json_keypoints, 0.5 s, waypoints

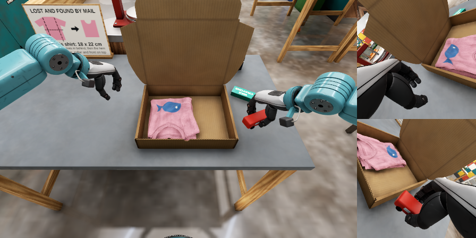R 499 -255 107, 0 0 -100, 91 41 0, 30, tips 15 23 124, 21 68 125, 4 69 125. L 583 227 144, 0 0 -100, -91 42 0, 32, tips 15 -24 125, 21 -70 126, 4 -70 125. Base. Head 0 52. Camera 142 0 558, 62 0 -79, 0 -100 0
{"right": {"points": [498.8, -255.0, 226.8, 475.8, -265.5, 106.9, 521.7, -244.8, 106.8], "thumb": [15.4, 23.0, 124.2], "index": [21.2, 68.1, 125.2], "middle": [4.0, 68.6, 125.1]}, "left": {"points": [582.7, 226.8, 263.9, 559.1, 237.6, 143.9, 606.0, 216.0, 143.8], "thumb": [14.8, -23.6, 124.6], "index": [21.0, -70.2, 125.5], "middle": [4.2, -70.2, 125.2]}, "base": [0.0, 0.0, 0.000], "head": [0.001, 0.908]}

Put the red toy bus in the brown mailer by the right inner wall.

{"right": {"points": [542.6, -135.2, 215.7, 524.5, -136.2, 95.8, 560.1, -134.2, 95.7], "thumb": [17.4, 46.0, 117.5], "index": [20.4, 52.2, 120.3], "middle": [4.1, 60.8, 122.4]}, "left": {"points": [582.7, 226.8, 263.5, 558.9, 237.7, 143.5, 606.2, 215.9, 143.4], "thumb": [14.8, -23.5, 124.6], "index": [21.0, -70.3, 125.5], "middle": [4.2, -70.6, 125.3]}, "base": [0.0, 0.1, 0.000]}
